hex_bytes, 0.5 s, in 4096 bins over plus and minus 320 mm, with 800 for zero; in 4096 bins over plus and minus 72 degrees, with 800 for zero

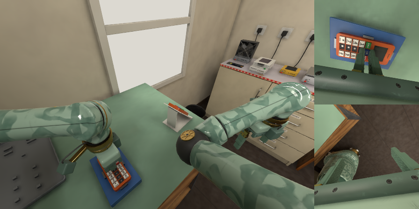R 354 413 279, 0 100 0, 97 0 23, 110. L -147 408 193, 0 100 0, -67 0 74, 10. Base. Camera 460, 0 63 77, 100 0 0

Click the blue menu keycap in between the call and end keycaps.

8008008008008008000008037FF7F6800800800C51800800800
